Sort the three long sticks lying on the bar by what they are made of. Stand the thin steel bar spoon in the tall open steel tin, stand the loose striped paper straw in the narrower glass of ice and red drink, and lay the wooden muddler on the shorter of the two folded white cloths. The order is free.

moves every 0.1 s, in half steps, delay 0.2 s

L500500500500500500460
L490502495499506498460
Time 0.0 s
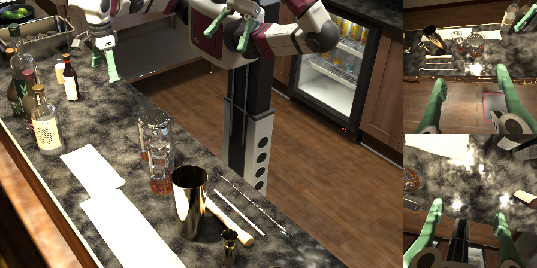C536 R432677566500600500442500582100e447641621 L516645550451574453426493567100e581636542

L474506486497514495460e492506491
L461510473494522490500e487512487
L452514462492530488500e466524469
L450518456491534487460e451534457
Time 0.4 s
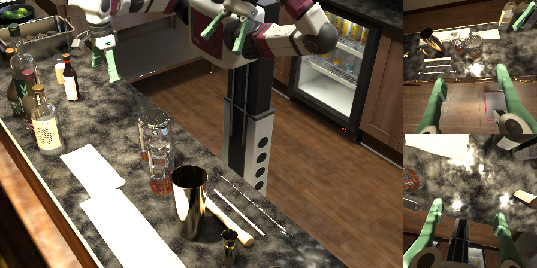C536 R432677566500600500442500582100e447641621 L511647547450575456433498574094e578637540

L455520453490534485460e455536463
L462522451492532484460e468532473
L469526451491532482460
L476530451491534482460
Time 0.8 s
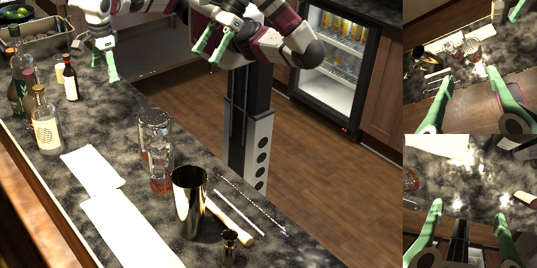C536 R432677566500600500442500582100e447640621 L502651538449578464451508587064e571643534

L482534450493534481466
L489538445494532483500
L492542443494532483500
L499544443495532482500
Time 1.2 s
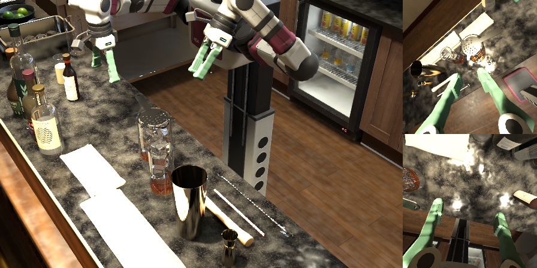C536 R432677566500600500442500582100e447641621 L497659525453584474479518596024e567651530

L505548445495534482500
L512552448495534482500
L516556447495532482500
L521558448495532482500
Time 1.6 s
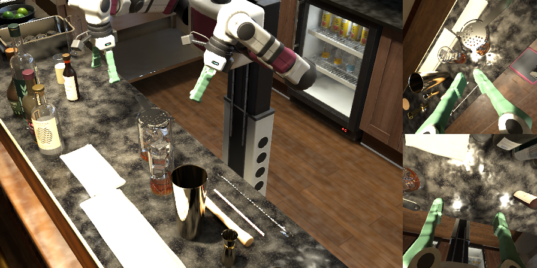C536 R432677566500600500442500582100e447641621 L498669513459590483507522597017e566658528

L527562449495534482500
L534564452497534481500
L540566455497532481500
L544566458497532481500
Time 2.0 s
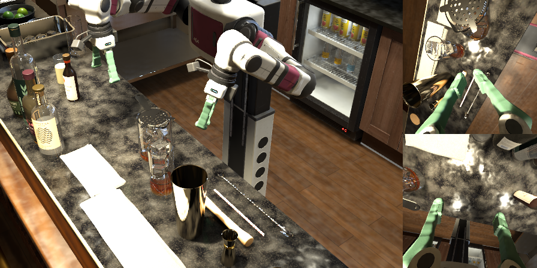C536 R432677566500600500442500582100e447641621 L504683502468594490535521591017e566664528

L548566460499532479500
L552568462499532479500
L554568465499532479500
L558568468500532478500
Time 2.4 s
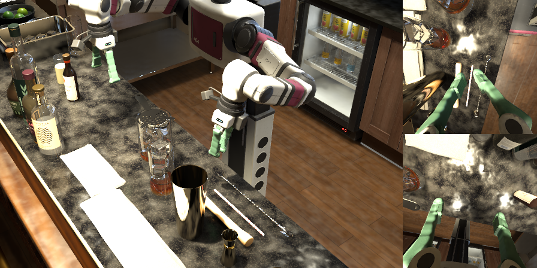C536 R432677566500600500442500582100e447641621 L514698493481598496559515580017e567669528

L559566469500532478500
L555558474501528480500
L546546480501522483500
L531528489500514488500
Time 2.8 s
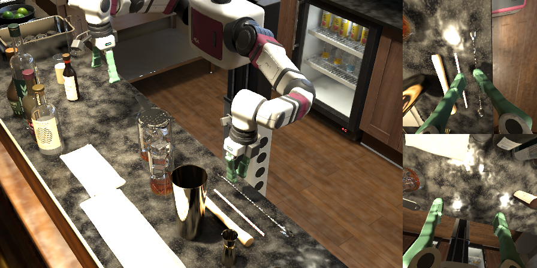C536 R432677566500600500442500582100e447641621 L527713486495600500577504564017e567674529

L511510498
L500500500499502498500
L498498501
hold
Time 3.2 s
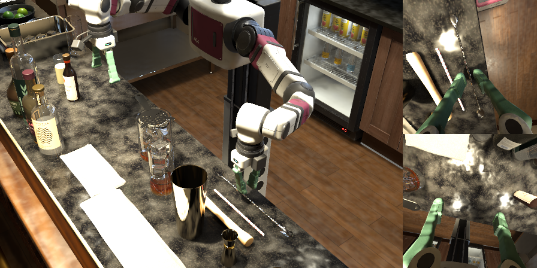C536 R432677566500600500442500582100e447641621 L531716484500600500581500558017e568675529

L500502500
L500508500
L499510498
L501510497
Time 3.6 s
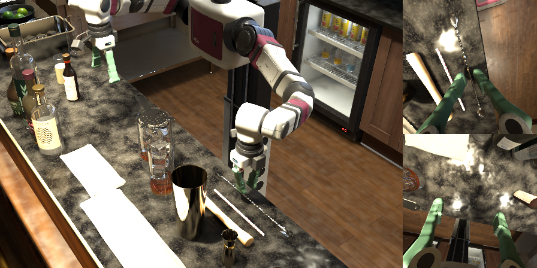C536 R432677566500600500442500582100e447641621 L530717484500600500581500558017e567675529

L501510497
L499512498
L500512500
L500510500
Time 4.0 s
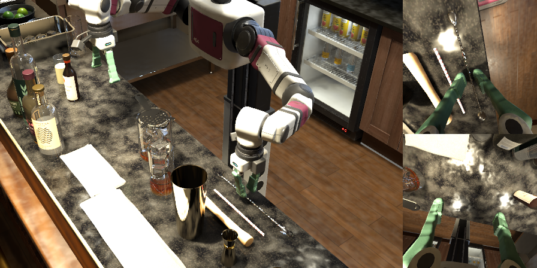C536 R432677566500600500442500582100e447641621 L530720484500600500581500558017e567677529

L500510500
L500510500
L500510500
L500510500
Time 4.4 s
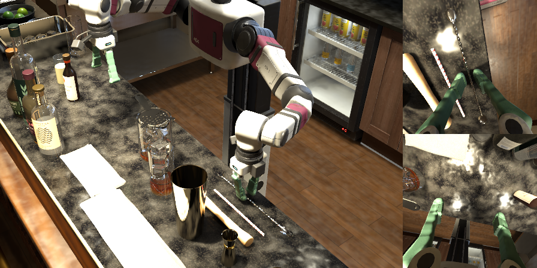C536 R432677566500600500442500582100e447641621 L530722484500600500581500558017e567677529

L501512502
L501512502
L500500500
hold
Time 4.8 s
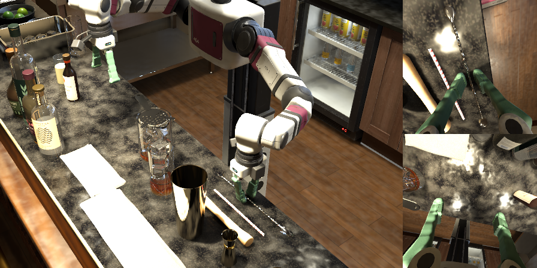C536 R432677566500600500442500582100e447641621 L530724484500600500581500558016e567678529

L500500500
hold
hold
hold
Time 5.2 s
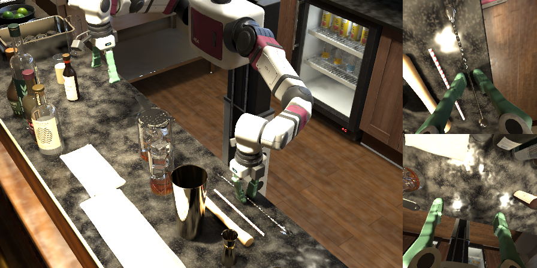C536 R432677566500600500442500582100e447641621 L530723484500600500581500558017e567678529

L500512500
L500522500500500500483
L501524502
hold
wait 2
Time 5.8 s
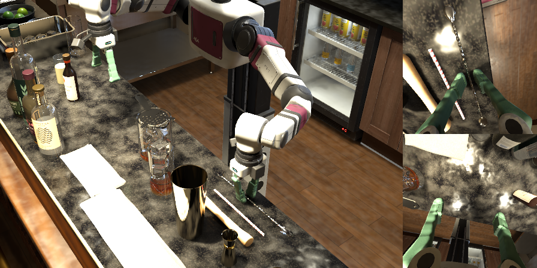C536 R432677567500600500442500582100e447641621 L530724484500600499581501558016e567679529

L500524500
hold
L498522497
hold
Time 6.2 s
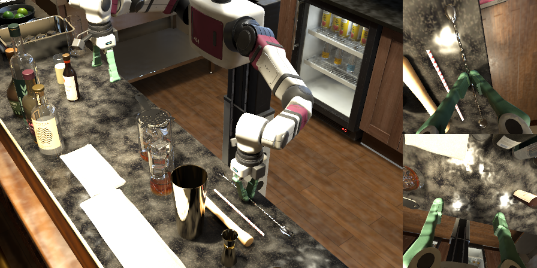C536 R432677567500600500442500582100e447641621 L531724484500600500581500558002e567679529

hold
R499498491e503494501 L498516497
R499484491e500480500 L498504497e501492502
R498468494e500466500 L498486497e501474502
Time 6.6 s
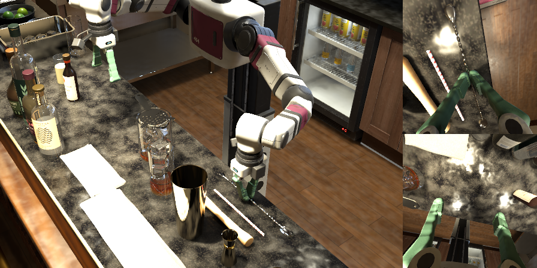C536 R432677567500600500442500582100e447640621 L531724484500600500582500558001e567679529

R499460498e500460500 L499466498e500462500
R499462503e500462500 L501460502e500460500
R500472504e500474500 L500468504e500472500
hold
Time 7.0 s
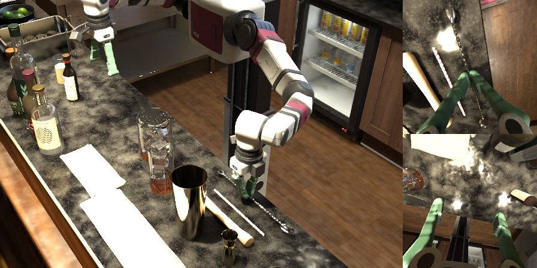C536 R432669566500600500442500582100e447632621 L530719483500600501581500558001e567672530

hold
hold
hold
hold
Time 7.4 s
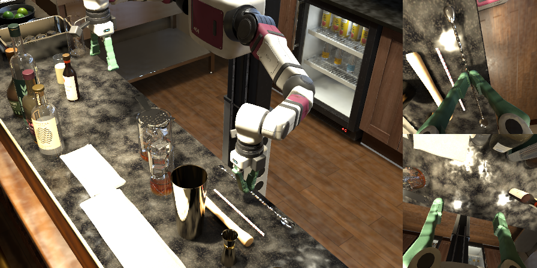C536 R432667566500600500442500582100e447631621 L530717484500600500581500558001e567670530

R500498504 L491484496497494507500
L479470492495488515500
L468456487497482521500
L461448480495478525500
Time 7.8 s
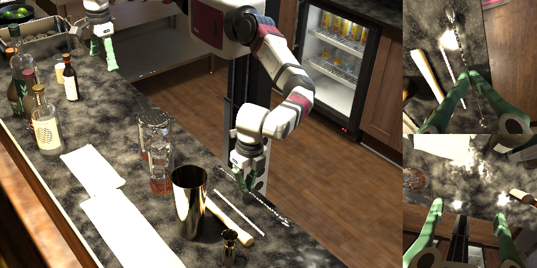C536 R432667566500600500442500582100e447631621 L529715483497600499579503561001e567670530

L459444476496476527500
L460444478496476527500
L461440480496474527500
L464438480496474527500
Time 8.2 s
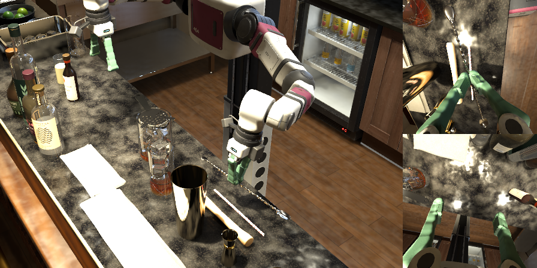C536 R432667566500600500442500582100e447631621 L520702478477597494564520574001e566665528

L465438482496476527500
L467438481496476527500
R500500500 L467436481497474528500
L468438480498474527500
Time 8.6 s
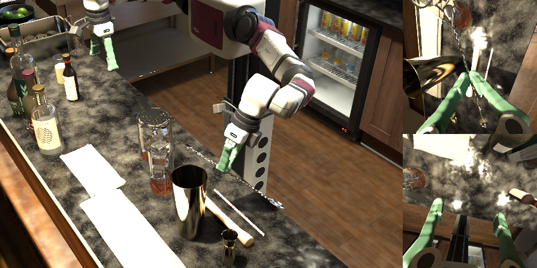C536 R432667566500600500442500582100e447631621 L512688474460590485543533584001e565660528

L470436479498474527500
L473436480498474527500
L474436481498476527500
L475436483498476527500
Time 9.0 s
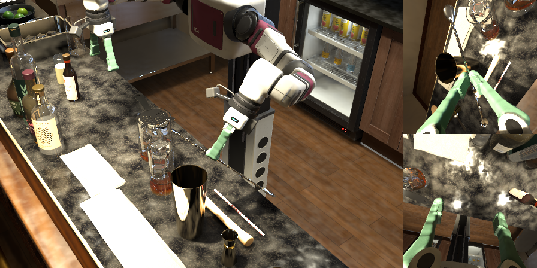C536 R432667566500600500442500582100e447631621 L505675469447581475518540590001e564657527

L478436483500474526500
L479436482500474526500
L481438481498476527500
L481440481499476529500
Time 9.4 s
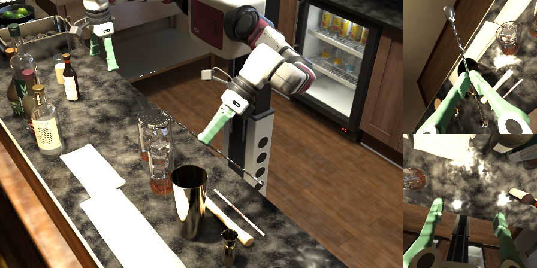C536 R432667566500600500442500582100e447631621 L500661465437569464492540591001e563654527

L484440482501476528500
L485440484501476528500
L485444484501476528500
L486448483501478528500
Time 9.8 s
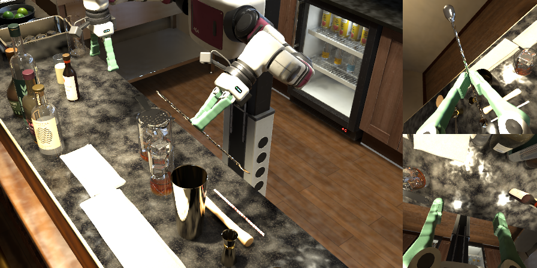C536 R432667566500600500442500582100e447631621 L497648461432556452467535588001e562651527

L487452480502478529500
L487454480501478531500
L487462480501478531500
L486468478502478529500
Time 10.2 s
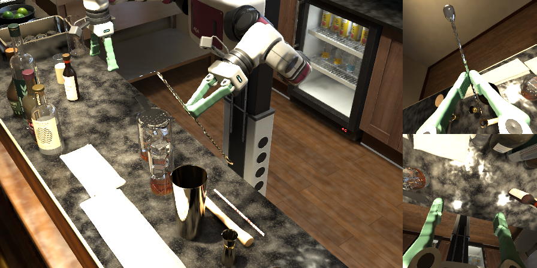C536 R432667566500600500442500582100e447631621 L494638457430544443449525582001e561650527

L485478476503480531500
L483488477503482531500
L486498478503484524500
L489502483503488519500
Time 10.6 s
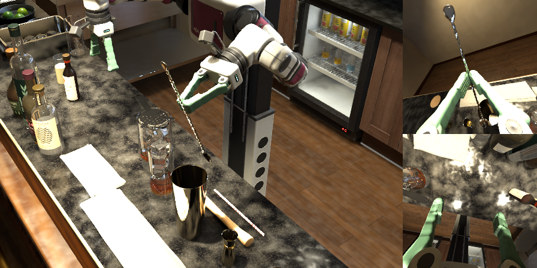C536 R432667566500600500442500582100e447631621 L490632452432527432431507572001e559652526

L495502492
L499500498499498503500
hold
L501500502
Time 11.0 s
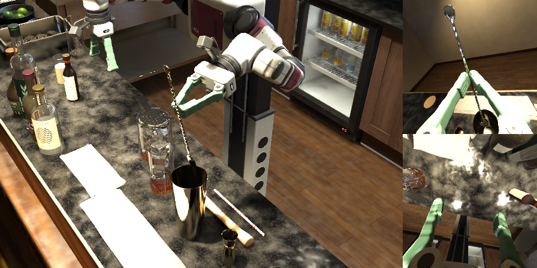C536 R432668566500600500442500582100e447631621 L489632449434522429427500568001e557654526

hold
L502508503
L503520505
L502546503
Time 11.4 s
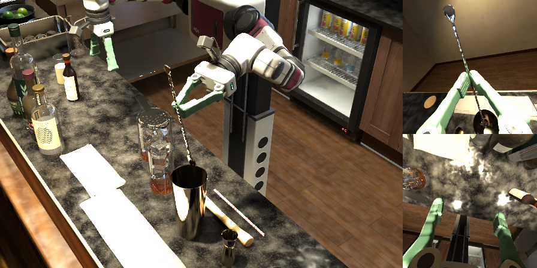C536 R432667566500600500442500582100e447631621 L489633449434522428427500568001e558654526

L503574501
L503586501
L501584502
L498580501
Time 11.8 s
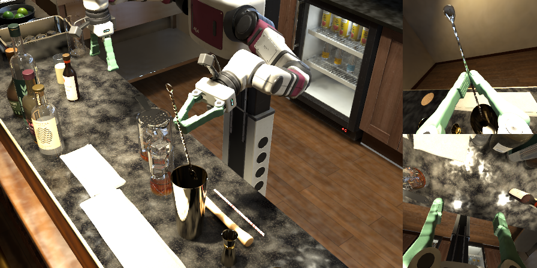C536 R432667566500600500442500582100e447631621 L489645450434522428426500568001e562658527

L498576501
L498570501
L501564502
L501558502
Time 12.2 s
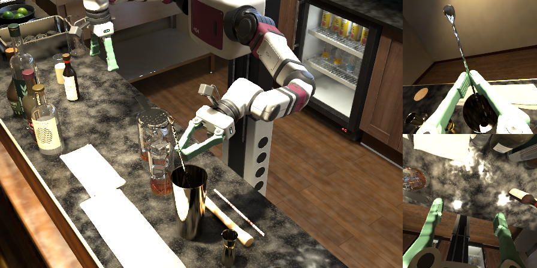C536 R432667566500600500442500582100e447631621 L489662450434522428427500568001e567666529

L500552500
L500544500
L501536502
L501518502
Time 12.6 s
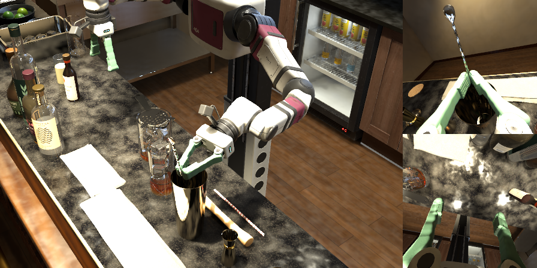C536 R432667566500600500442500582100e447631621 L489676450434522428427500568001e567675531

hold
hold
L498498501
hold
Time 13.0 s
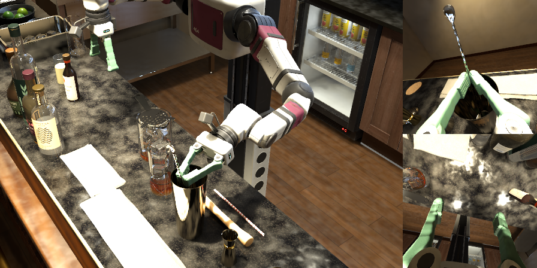C536 R432667566500600500442500582100e447631621 L489678450434522428427500568001e567676531

L500500500500500500515
hold
hold
hold
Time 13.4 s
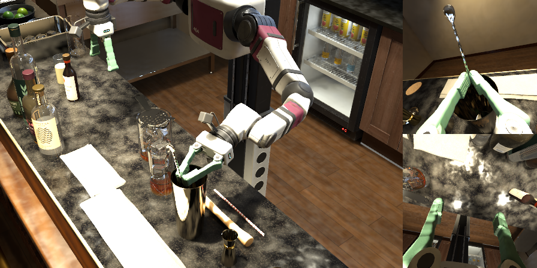C536 R432667566500600500442500582100e447631621 L489678450434522428427500568002e567676531

hold
hold
hold
hold
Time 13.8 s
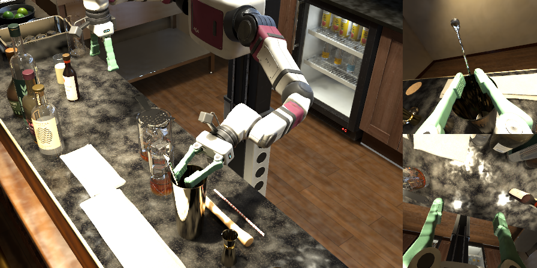C536 R432667566500600500442500582100e447631621 L489678450434522428427500568021e567676531

L513486513
L526472529
L532462546498502494500
L530460554499506487500
L515472552499510477500
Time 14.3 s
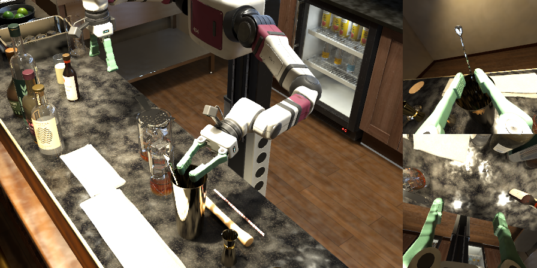C536 R432668566500600500442500582100e447631621 L494673455434523428427502568021e576667533

L498490544499512469496
L489504535497514466500
L488510529496514464500
L492512529497516466500
